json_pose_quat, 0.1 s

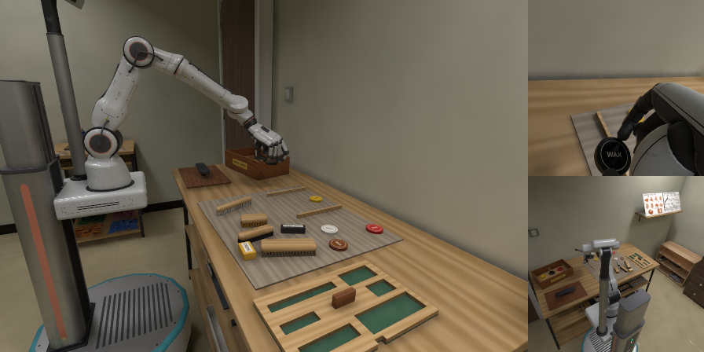R 729 -95 138, 13 13 -98, 71 -70 1, 28, tips 23 33 155, 23 100 157, 9 64 90, -14 61 80, -31 59 73. Base. Camera 197 -1178 440, 40 87 -29, 91 -41 1
{"arm": {"position": [0.729, -0.095, 0.138], "rotation": [0.033, -0.919, -0.384, -0.087], "gripper": 0.028, "thumb": [0.023, 0.033, 0.155], "index": [0.023, 0.100, 0.157], "middle": [0.009, 0.064, 0.090], "ring": [-0.014, 0.061, 0.080], "little": [-0.031, 0.059, 0.073]}, "base": [0.000, 0.000, 0.000]}

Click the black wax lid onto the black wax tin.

{"arm": {"position": [0.750, -0.033, 0.141], "rotation": [0.038, -0.918, -0.386, -0.089], "gripper": 0.013, "thumb": [0.024, 0.046, 0.151], "index": [0.025, 0.086, 0.152], "ring": [-0.015, 0.061, 0.080]}}
